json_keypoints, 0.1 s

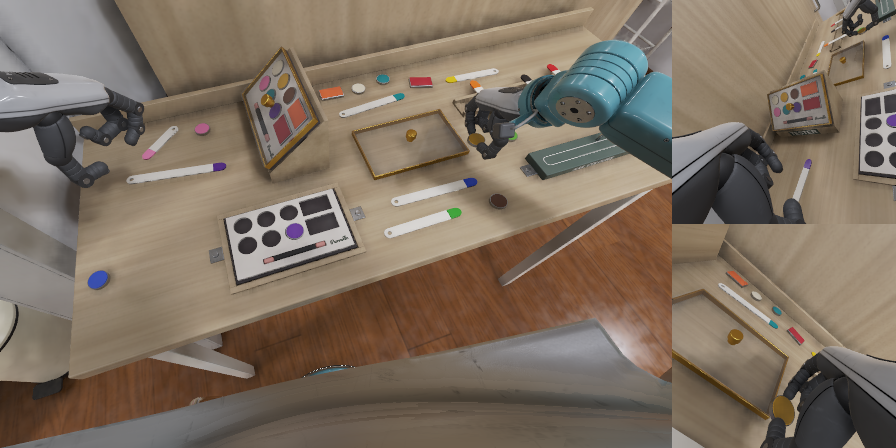R 491 -338 38, 0 1 -100, 100 0 0, 14, tips 17 26 107, 18 66 108, 6 44 67. L 449 199 163, 0 0 -100, -82 57 0, 21, tips 17 -22 106, 17 -72 108, 6 -43 74. Base. Camera 143 -13 466, 47 -9 -88, -19 -98 0
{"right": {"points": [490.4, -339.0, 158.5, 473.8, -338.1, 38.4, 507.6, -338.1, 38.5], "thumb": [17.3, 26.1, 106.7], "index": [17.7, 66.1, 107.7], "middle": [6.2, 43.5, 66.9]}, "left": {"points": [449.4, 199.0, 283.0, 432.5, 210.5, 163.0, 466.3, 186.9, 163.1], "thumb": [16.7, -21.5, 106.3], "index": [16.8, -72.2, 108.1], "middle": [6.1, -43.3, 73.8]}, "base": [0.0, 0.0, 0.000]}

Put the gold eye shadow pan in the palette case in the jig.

{"right": {"points": [473.2, -285.8, 163.8, 463.3, -284.8, 43.8, 483.3, -284.8, 43.9], "thumb": [17.3, 30.3, 104.9], "index": [18.6, 59.8, 105.2], "middle": [6.2, 43.5, 65.3]}, "left": {"points": [449.4, 199.1, 283.0, 432.4, 210.6, 162.9, 466.5, 186.9, 163.0], "thumb": [16.9, -21.6, 106.3], "index": [16.3, -72.0, 107.3], "middle": [6.1, -43.6, 73.4]}}
